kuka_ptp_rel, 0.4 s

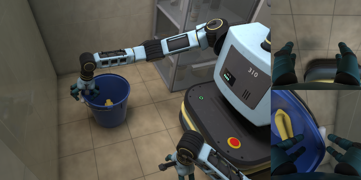R joints 61 23 -35 42 40 -80 6, 666 -336 191, 24 -1 -97, 97 -5 24, 54, tips 19 -35 118, 19 35 118, -19 35 118, -19 -35 118. L joints 18 27 -37 121 36 -115 140, 367 141 166, 0 0 -100, 0 -100 0, 112, tips 19 66 131, 19 -66 131, -19 -66 131, -19 66 131. Torso joints 22. Camera 609 366 912, -20 -67 -71, -96 29 0

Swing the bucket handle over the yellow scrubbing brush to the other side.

R: PTP_REL {A1 -4.10, A2 2.03, A3 0.60, A4 5.77, A5 0.09, A6 -0.49, A7 1.84}
R: GRIP(53.7)
